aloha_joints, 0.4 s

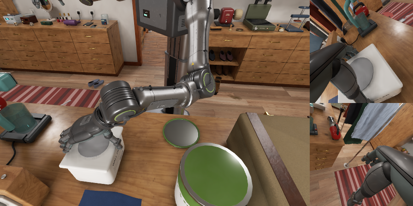R joints 41 71 119 71 -103 39, 566 -453 409, 0 0 -100, 100 0 0, 114, tips 18 -13 147, 25 124 148, 5 125 149, -15 125 145, -33 123 122. L joints 34 41 77 65 -82 -41, 714 435 118, 4 -2 -100, -71 71 -4, 114, tips 16 25 140, 24 -139 140, 4 -138 141, -16 -139 136, -33 -127 120. Torso joints 833. Camera 735 789 556, -46 -59 -66, -79 62 -1
[0.586, 0.712, 1.341, 1.143, -1.429, -0.707, 1.00, 0.016, 0.025, 0.140, 0.024, -0.139, 0.140, 0.004, -0.138, 0.141, -0.016, -0.139, 0.136, -0.033, -0.127, 0.120, 0.708, 1.239, 2.078, 1.242, -1.793, 0.672, 1.00, 0.018, -0.013, 0.147, 0.025, 0.124, 0.148, 0.005, 0.125, 0.149, -0.015, 0.125, 0.145, -0.033, 0.123, 0.122, 0.833]

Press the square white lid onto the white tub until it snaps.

[0.599, 0.714, 1.340, 1.138, -1.455, -0.694, 1.00, 0.018, 0.000, 0.147, 0.024, -0.120, 0.147, 0.005, -0.127, 0.144, -0.014, -0.135, 0.137, -0.033, -0.128, 0.119, 0.710, 1.244, 2.080, 1.247, -1.792, 0.675, 1.00, 0.018, -0.013, 0.147, 0.025, 0.124, 0.148, 0.005, 0.125, 0.149, -0.015, 0.125, 0.145, -0.033, 0.123, 0.122, 0.833]
